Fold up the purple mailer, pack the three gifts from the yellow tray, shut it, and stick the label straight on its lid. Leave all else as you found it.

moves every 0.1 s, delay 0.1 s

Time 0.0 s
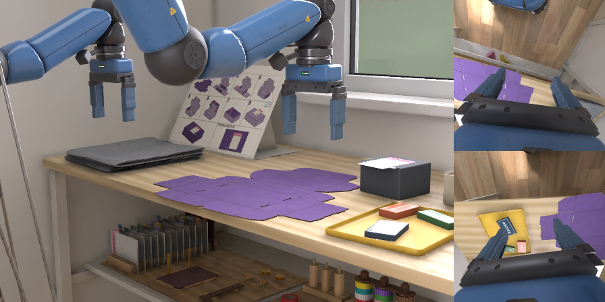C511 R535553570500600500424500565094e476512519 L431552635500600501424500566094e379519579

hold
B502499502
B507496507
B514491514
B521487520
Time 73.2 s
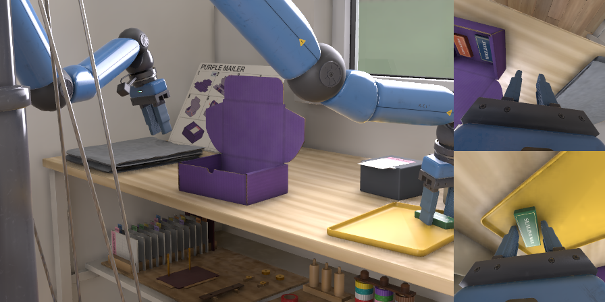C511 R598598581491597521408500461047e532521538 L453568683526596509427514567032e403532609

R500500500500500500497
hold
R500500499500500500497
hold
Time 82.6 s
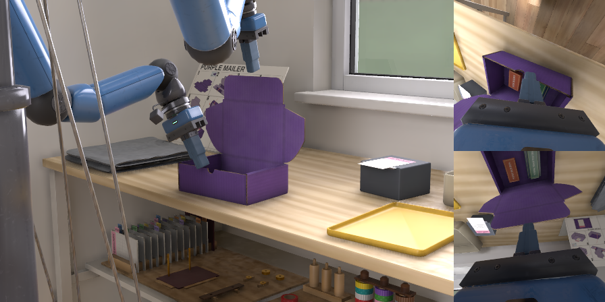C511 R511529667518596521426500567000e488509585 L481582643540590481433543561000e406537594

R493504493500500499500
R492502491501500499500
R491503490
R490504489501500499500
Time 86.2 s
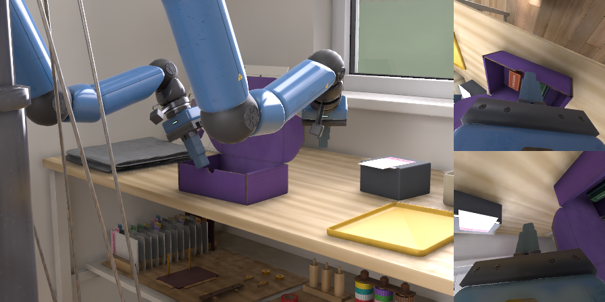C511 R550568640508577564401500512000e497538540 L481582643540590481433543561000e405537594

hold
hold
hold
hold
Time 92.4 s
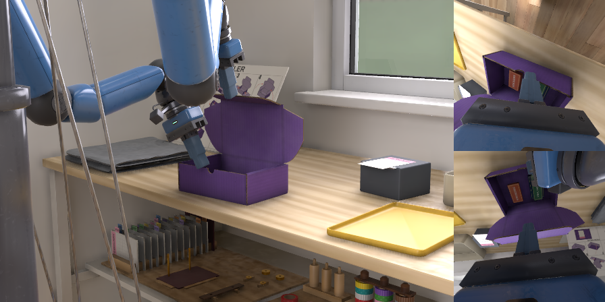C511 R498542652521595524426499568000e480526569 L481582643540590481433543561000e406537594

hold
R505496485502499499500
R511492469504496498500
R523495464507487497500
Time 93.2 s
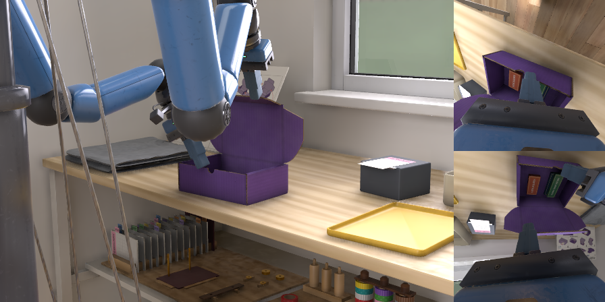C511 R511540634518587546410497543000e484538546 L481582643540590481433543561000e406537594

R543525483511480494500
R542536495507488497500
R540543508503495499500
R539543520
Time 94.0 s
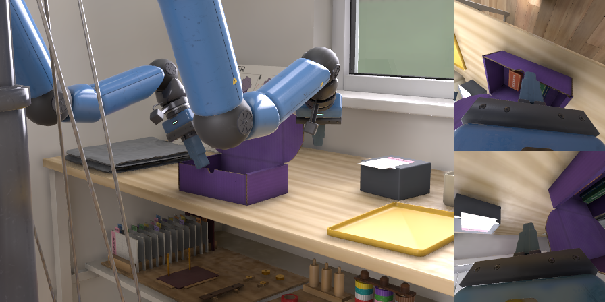C511 R546566636508576564401499512000e494540537 L481582643540590481433543561000e405537594

R505504509
hold
hold
hold
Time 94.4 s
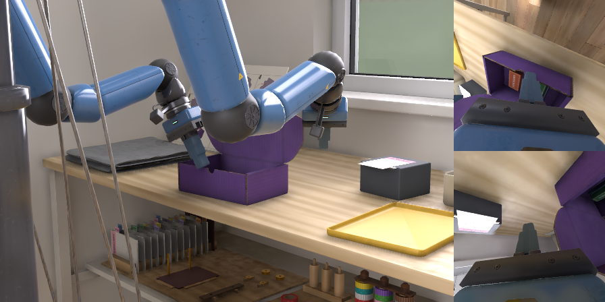C511 R550569640508576564401500513000e497538541 L481582643540590481433543561000e406537594

hold
R490501510
R480501516500501499500
R478501507501507499500
R480501493504514499500
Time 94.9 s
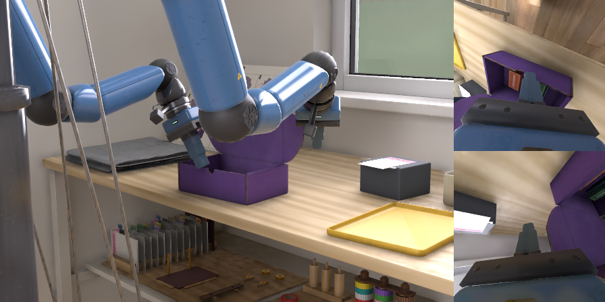C511 R545569643509576564401500513000e495538542 L481582643540590481433543561000e406537594

R481503486505519499500
R479504485505523498500
R475502490506523498500
R472499496507522498500
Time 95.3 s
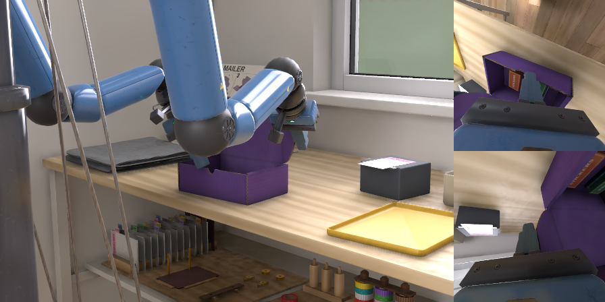C511 R537569638529572564409501540000e484543531 L481582643540590481433542561000e406537595

R471495505509519503500
R470492513513514507500
R472496520514510507500
R476503524513506505500
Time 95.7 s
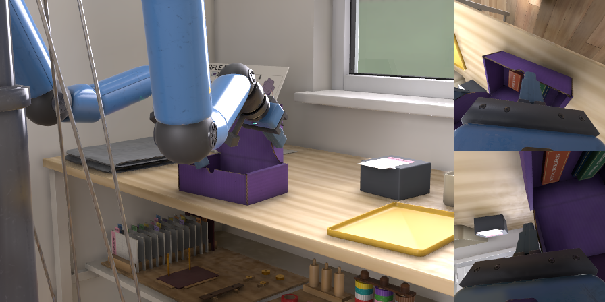C511 R525568638544565562422493562000e478544526 L481582643540590481433543561000e406537594

R485505528508502503500
R495504530503500502500
R503502528
R505501523
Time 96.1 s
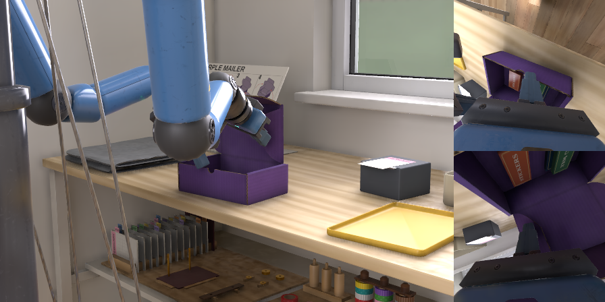C511 R517568648545558568428478566000e478543532 L481582643540590481433543561000e406537594

R504501514
R500501504
R488501491
R476501480499499501500
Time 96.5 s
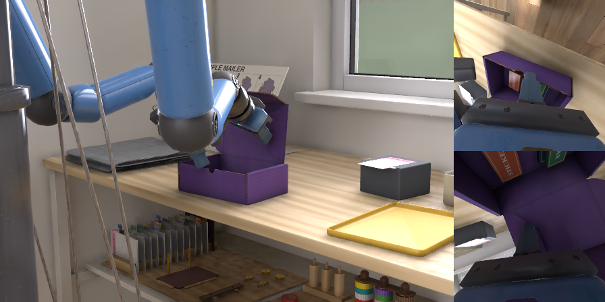C511 R518568656545558568428477566000e479542537 L481582643540590481433543561000e406537594

R468504475495497506500
R467506475491495513500 L499506499
R472508479487493520500 L499493501500501501500
R476509484484490525500 L497479507503503500500
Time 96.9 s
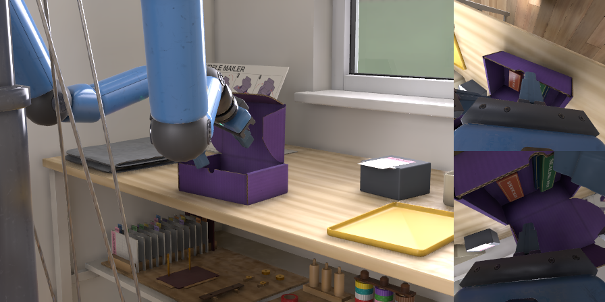C511 R505569645536566566428475565000e477544529 L481582643540590481433543561000e406537595

R477508486482489527500 L494474528511507496500
R477507485482489527500 L490480547518512492500
R479509486485490524500 L487487558522516491500
R483514488488492519500 L487491561523516490500
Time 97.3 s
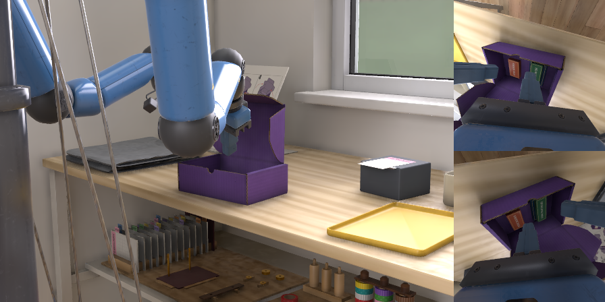C511 R495573639497587548431463562000e480542535 L478573655544589490443536574000e405536598

R491518493493495511500 L487492561523516490500
R498519498497498504500 L489492560523516490500
R500517499 L499494559520513492500
R500513499 L510496556516510494500
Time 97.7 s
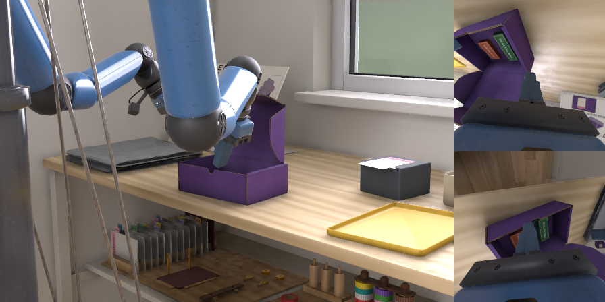C511 R490580635477590537433458561000e482541538 L473569682557582508468513594000e403533607

R500510499 L519499545509506496500
R500510499 L522503532
L516503517
L508502507
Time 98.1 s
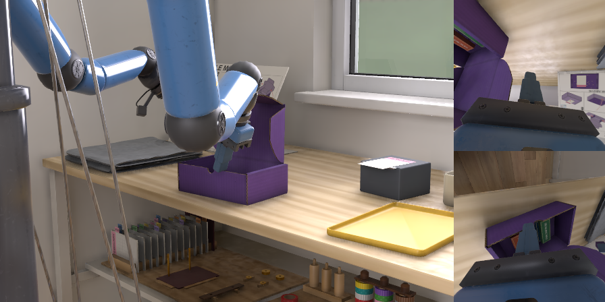C511 R490582636477590538433457560000e482541538 L479568702563577513479500598000e408522622

hold
hold
L501501500500500500500
hold
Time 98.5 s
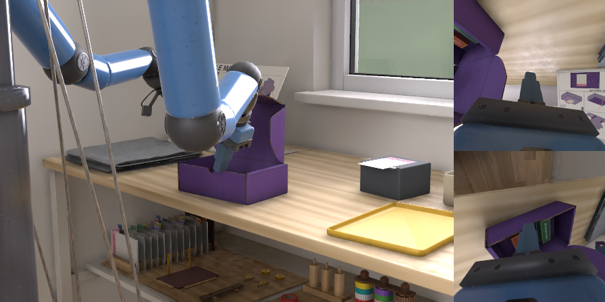C511 R490582636477590538433457560000e482541538 L481569703563577514478500598000e409520624

hold
hold
L501502502
hold
L501501502
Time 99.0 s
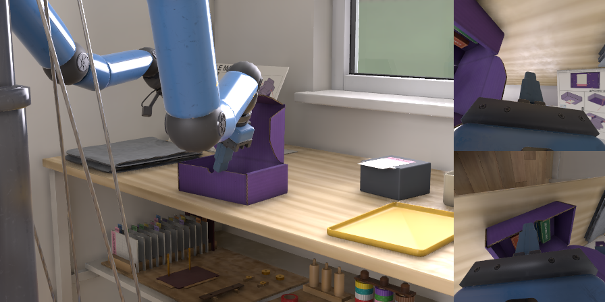C511 R490582636477590538433457560000e482541538 L481569703563577514478500598000e409520623

hold
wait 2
L509501491500499500500
L514502481500498500500
L505502478501492498500
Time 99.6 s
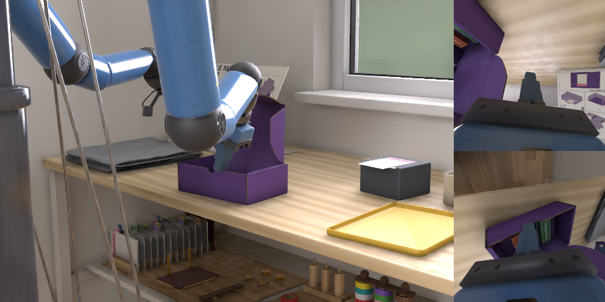C511 R490582636477590538433457561000e482541538 L482569702563577514478500597000e410521622

L493501480501486496500
L487503479502481495500
L487503478503477494500
L492502475503477494500
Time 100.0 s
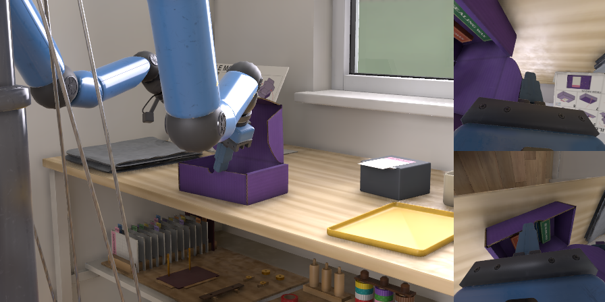C511 R490582636477590538433457561000e482541538 L481569694562574525463500593000e405533607

L499499473502478494500
L508494472498482491500
L515492472493486487500
L521497475493490486500
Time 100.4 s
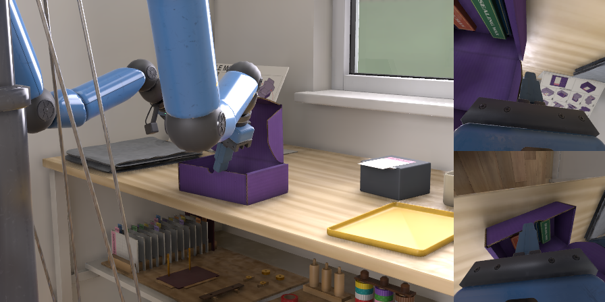C511 R490582636477590538433457560000e482541538 L479568680557566549432504573000e398541589

L526504479496494487500
L529506489498497491500
L529505498
L527503505
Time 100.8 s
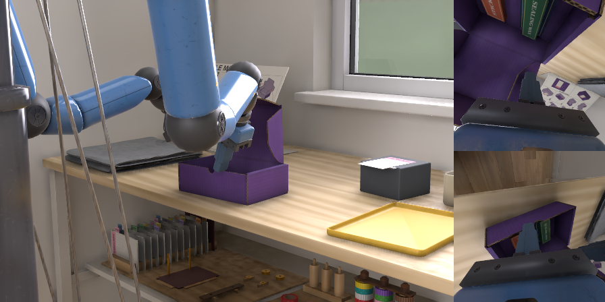C511 R490582636477590538433457561000e482541538 L488568672563559551427521565000e398542584

L523501508
L513500506
L503500500
L491501487
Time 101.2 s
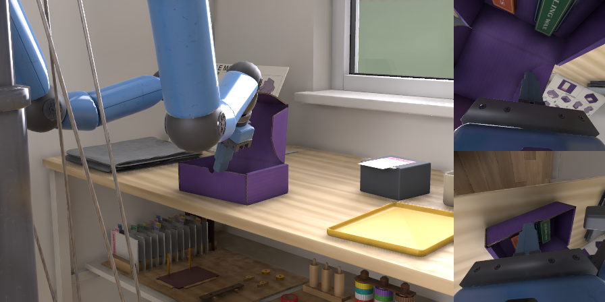C511 R490582636477590538433457561000e482541538 L499568673563558551427523564000e404540588

L482500474500502501500
L481494469501508505500
R499507499 L484487471502515510500
R500496498 L491481478502522515500
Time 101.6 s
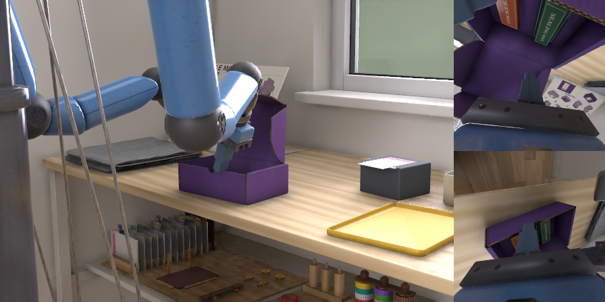C511 R490582636477590538433457560000e482541538 L493568665564559549429521567000e397543581

R505484497500501499500 L497477486503526518500
R520479493503502496500 L499474489503528519500
R535482486506504493500 L498473488503529520500
R544488482508505492500 L497472488503529520500
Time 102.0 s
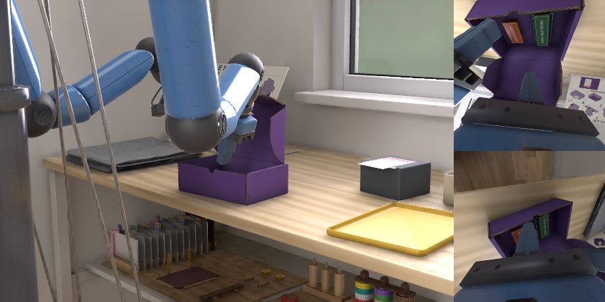C511 R494576634480590539433458561000e482542536 L490557656561574527457502590000e401541586

R546496483507504492500 L497472489503528519500
R535508491505503494500 L501475494503528519500
R520516500503502496500 L506477500503529520500
R509514503 L516480509504529519500
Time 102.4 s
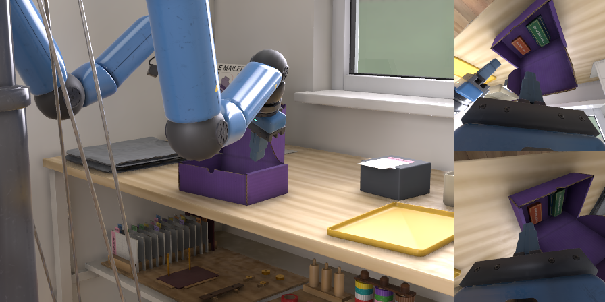C511 R512575627492587549432459561000e483543529 L489546651544589509500490600000e414534598

R504506502 L524484518505527517500
R501501500 L526489520503523516500
L526491520502520515500
L525493520502518513500
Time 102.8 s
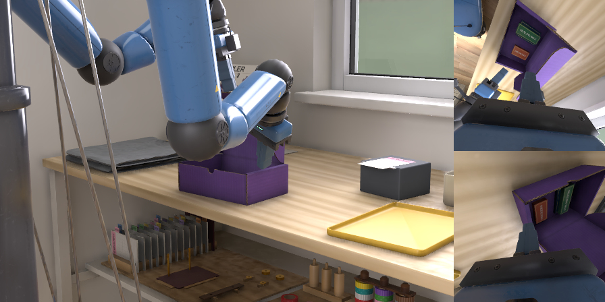C511 R515578628494586550432460561000e483543529 L498539657520598500542491590000e432516610

L522500519502516511500
L518508517502513509500
L512508511501508505500
L505504505501503502500
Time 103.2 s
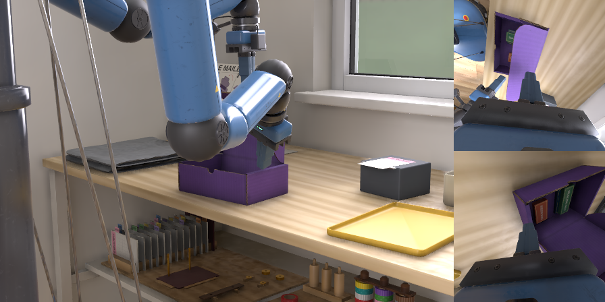C511 R515578628494586550432460561000e483543529 L508539665502600499564500577000e446495617

hold
hold
hold
hold
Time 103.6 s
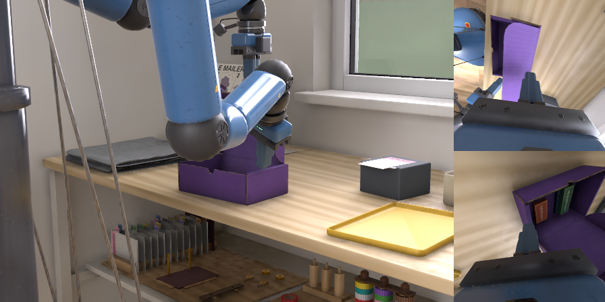C511 R515578628494586550432460561000e483543529 L510540667500600500567500575000e447491618

hold
hold
hold
R499499498 L499499499
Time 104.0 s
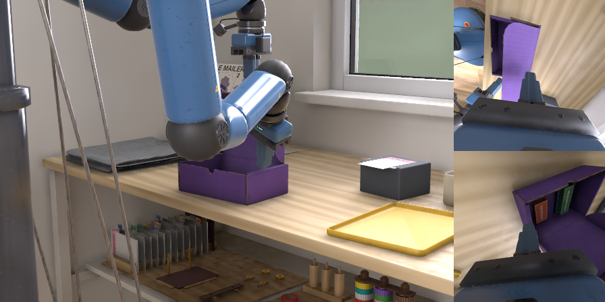C511 R515578628494586550432460561000e483543529 L510540667500600500566500575000e447492618

hold
hold
hold
R499505499501501500500 L500500500500500500540
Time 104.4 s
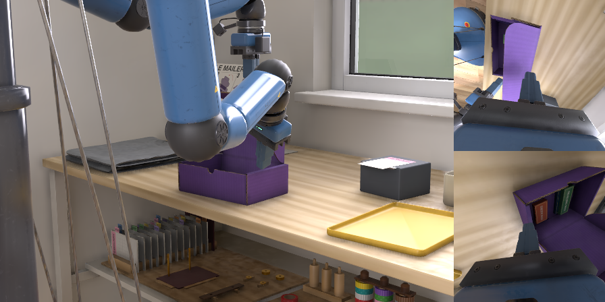C511 R515578628494586550432460561000e483543528 L509540667500600500566500575000e447492618

R497509499501502500500 L500500499500500500540
R497509499 L500499499500500500540
R499507500 L500499500500500500540
R500505501 L500500500500500500540
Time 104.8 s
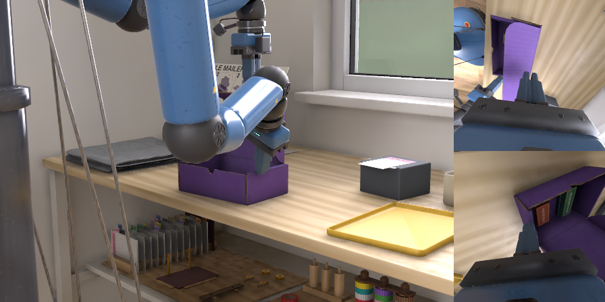C511 R514581628495586551433459562000e482544527 L510540666500600500566500575011e447492618

R500505501 L500502500500500500531
L500508498500501500500
R500505500 L500514497500502500500
R500505500 L499516496
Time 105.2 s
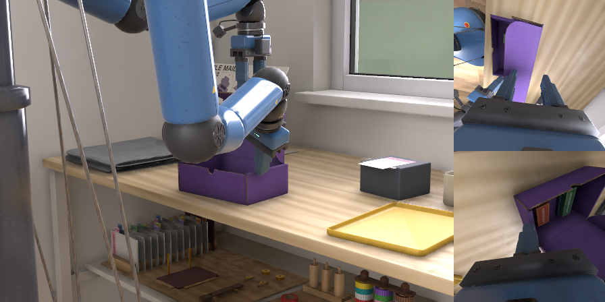C511 R514582628495586552433459562000e482544527 L509541666500600500567500574050e447493617

L496515494
L492516490502500498500
L489515487505500496500
L486513484506500494500
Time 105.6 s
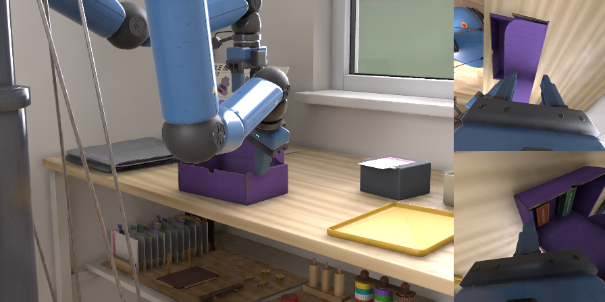C511 R514582628495585552433459562000e482544527 L506548662502600503568497574050e444501614

L485512483507500493500
L485514484509500491500
L486516485511500490500
L487518486512500489500
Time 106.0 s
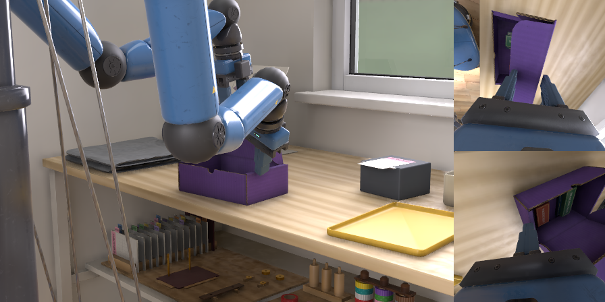C511 R514582628495585552433459561000e482544527 L500553655514598515566479572050e432520604

L488519487512500489500
L489522489509500492500
L490524491505500495500
L493525493502500498500
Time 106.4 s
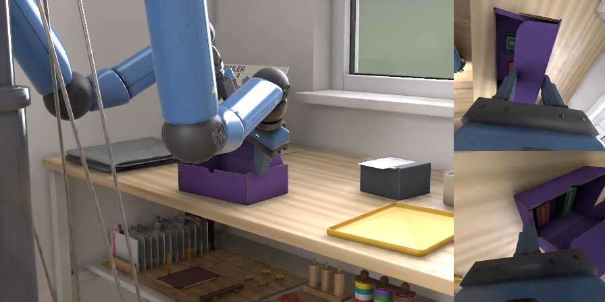C511 R514582628495585552433459561000e482544527 L495561649528591530562459567050e417534591

L495525495
L496524496
L497522497
L497519498
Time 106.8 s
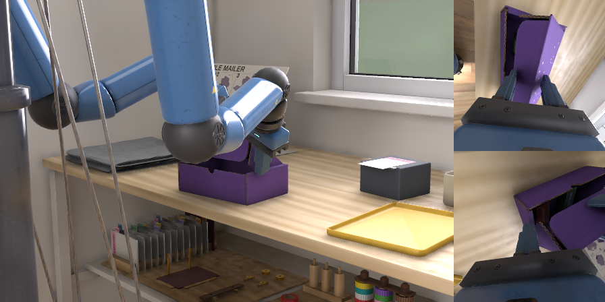C511 R514582628495585552433459561000e482544527 L492570646529590531561457567050e411538586

L497517498
L499512499
L500508500
hold
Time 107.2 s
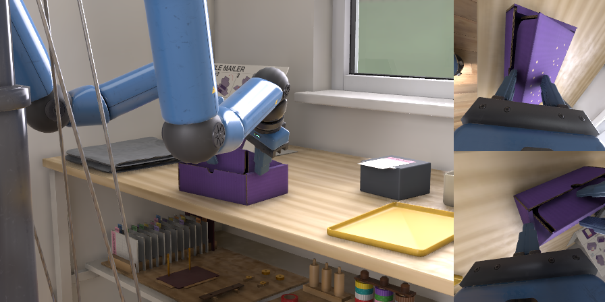C511 R514582628495585552433459561000e482544527 L491576645529590531561457567050e409539584

hold
hold
L495495495496500504500
L489491490492500507500
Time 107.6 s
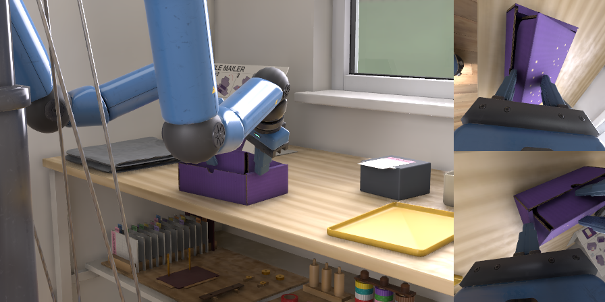C511 R514582628495585552433459561000e482544527 L491576644528591531562458567051e408539584

L488499489491500509500
R501503499 L490511490491500509500
R503495495 L493518493492500507500
R506487490 L496519496494500505500
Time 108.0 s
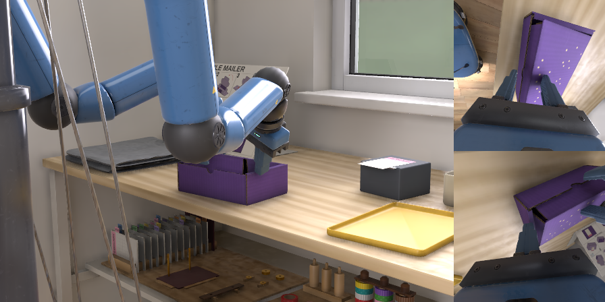C511 R514582628495585552433459561000e482544527 L486576640518596520565473571050e411538586

R505487492 L498515498496500504500
R502494496 L499511499
L499507499499500501500
R500499500 L499504499
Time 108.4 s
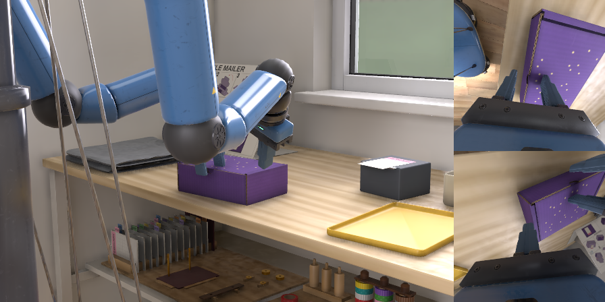C511 R515577625495586551433459562000e482544526 L485583639512598514566482573050e412537587

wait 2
L500501500
hold
R502500500501502500540 L500499500
R509496497505510501540 L499485500
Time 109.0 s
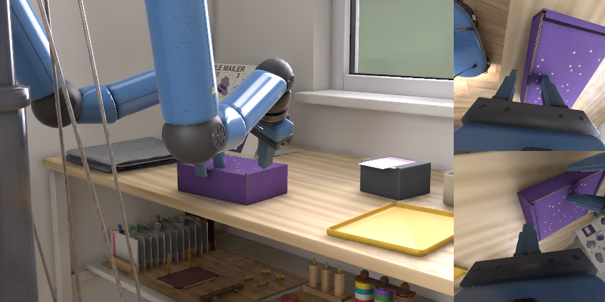C511 R515577625495586551433459562000e482544526 L485584639512598513566482573050e412537587

R516492492510518503540 L501470504499500500500
R522489489513523504540 L512468521498500498500
R525488488515526504540 L524475540496500497500
R527489490515527504531 L529479548495501497500
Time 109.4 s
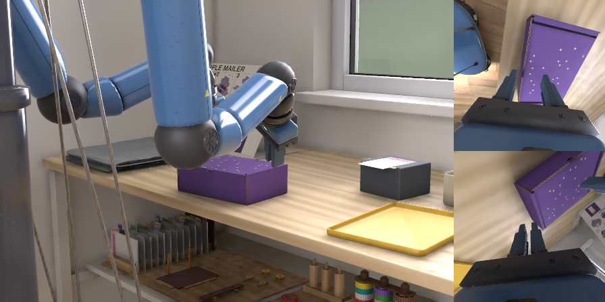C511 R522574622505579562451448570019e479545518 L487574643513598512566482573050e416535591

R528492492515527504500 L528481549496501497500
R530494496515527504500 L524483542497500497500
R531496500515527504500 L519486532497500497500
R532500504515527504500 L511491518
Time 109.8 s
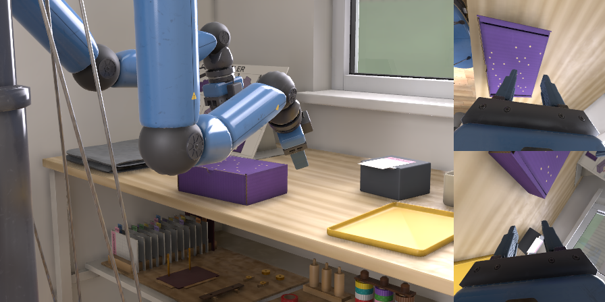C511 R535570618529564571485430569050e474545511 L499566664517598505566485573050e429520608

R533502508515527504500 L504496507
R534503510515527504500
R535505510514527504500
R537507511514527504500
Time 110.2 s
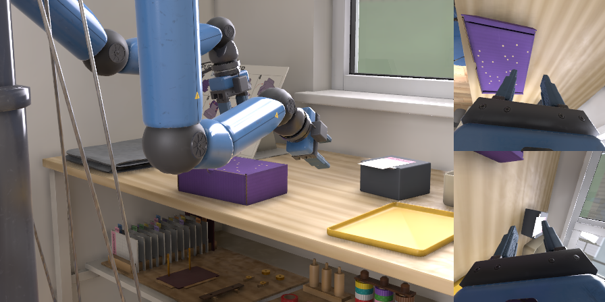C511 R550571621554550567516415551050e476545514 L502563668519598503566485574050e432514613

R538509513513525503500
R533513515508516502500
R526515516503507501500 L500500500
R516511510
